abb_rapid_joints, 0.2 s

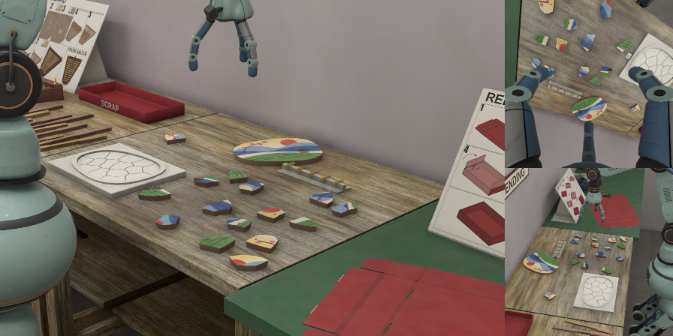R joints 10 7 103 2 63 -99, 423 -72 299, 0 0 -100, 3 100 0, 129, tips 0 -73 147, 63 36 147, -63 36 147. Torso joints 277. Base. Camera -548 -1307 660, 60 72 -35, 77 -64 1
MoveAbsJ [9.8,6.8,102.8,1.5,62.7,-98.9], vmax, fine, tool0;
g_MoveTo 129.1;
Set_thumb [0.0,-72.5,147.2];
Set_index [62.9,36.2,147.3];
Set_middle [-62.9,36.2,147.4];
Set_torso [276.6];
Set_base [0.0,0.0,0.0];

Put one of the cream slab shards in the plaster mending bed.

MoveAbsJ [11.7,11.9,101.1,1.8,59.3,-90.9], vmax, fine, tool0;
g_MoveTo 115.2;
Set_thumb [0.0,-65.5,146.2];
Set_index [53.9,31.2,146.3];
Set_middle [-53.9,31.2,146.4];
